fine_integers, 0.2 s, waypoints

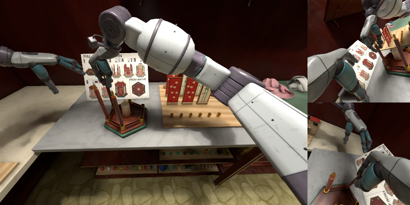R 711 214 200, -2 1 -100, 54 84 0, 6, tips 22 40 153, 24 76 155, 9 56 79. L 725 395 206, 25 -24 -94, -66 66 -35, 119, tips 22 14 152, 30 -130 154, 6 -130 154. Base. Head -1 39. Camera 266 -2 432, 78 -2 -63, -2 -100 0
71096,21375,20022,-8727,-29987,-143,579,2169,3965,15295,2391,7552,15478,889,5617,7861,72490,39517,20604,-11301,27319,-4900,11900,2153,1354,15194,2990,-12966,15358,580,-13017,15447,0,0,0,-242,6762

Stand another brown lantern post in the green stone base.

71108,21379,22712,-8727,-29995,-151,1180,2172,3501,15296,2295,8003,15476,889,5316,8475,72477,39531,20613,-11325,27330,-4888,11900,2153,1354,15194,2991,-12966,15358,582,-13017,15446,3,0,-4,-245,6762
